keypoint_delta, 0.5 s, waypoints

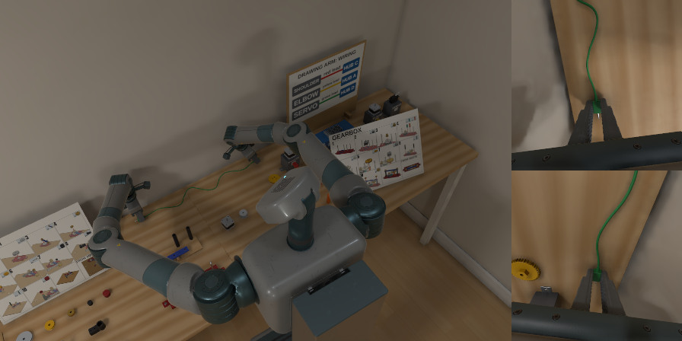R -85 1417 1322, 32 90 29, -53 -9 84, 16. L -581 1417 1011, 0 99 10, 52 9 -85, 16. Base. Camera 1435, -5 75 66, 100 6 0

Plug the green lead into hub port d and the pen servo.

R489313491491498516508501489 L516314507490499514507502487 B500500500
